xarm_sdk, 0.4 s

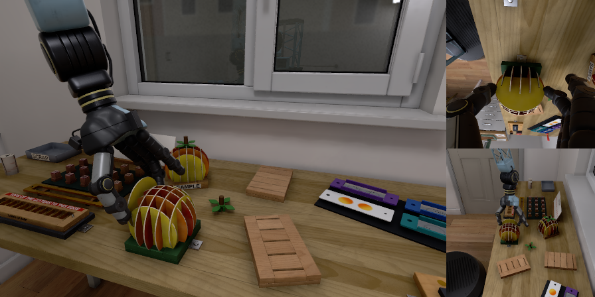R 526 -185 95, -16 -34 -93, 92 -40 -1, 93, tips 0 -60 176, 30 97 176, 0 56 178, -30 107 171. Camera 87 -297 344, 93 -10 -34, -11 -99 0
arm.set_servo_cartesian([525.8, -185.1, 94.6, -179.1, 22.1, 66.7])
arm.set_gripper_position(519)
arm.move_thumb(0.0, -60.1, 176.2)
arm.move_index(30.3, 96.5, 176.0)
arm.move_middle(0.0, 56.2, 178.0)
arm.move_ring(-30.3, 106.9, 171.0)

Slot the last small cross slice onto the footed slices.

arm.set_servo_cartesian([525.5, -185.4, 88.5, -179.3, 22.0, 66.7])
arm.set_gripper_position(437)
arm.move_thumb(0.0, -44.7, 175.8)
arm.move_index(30.3, 96.8, 175.8)
arm.move_middle(0.0, 34.1, 176.8)
arm.move_ring(-30.3, 107.8, 170.0)
